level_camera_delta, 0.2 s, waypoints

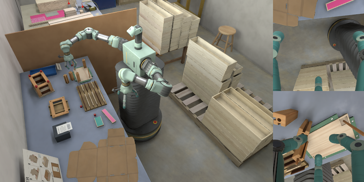R -655 1296 1612, 2 100 1, 56 -2 83, 52, tips 0 -34 146, 29 17 147, -29 17 146. L -72 1124 1020, 0 100 0, -76 0 65, 142, tips 0 82 147, 71 -41 147, -71 -41 147. Base. Camera 1444, 0 72 70, 100 0 0

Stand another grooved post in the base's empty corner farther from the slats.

R449518412498471502499t500499500i500500500m500500500 L500500499500501500500 B500500500
